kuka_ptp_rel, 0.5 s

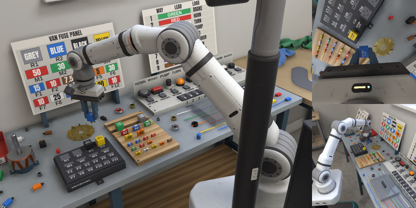R joints -51 39 72 0 70 81, 461 495 136, -1 0 -100, 50 86 -1, 27. Torso joints 447. Camera -521 417 725, 85 -14 -50, -20 -98 -5

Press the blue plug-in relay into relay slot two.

PTP_REL {A1 -5.71, A2 1.02, A3 0.21, A4 -0.09, A5 -1.33, A6 24.74}
GRIP(0.0)
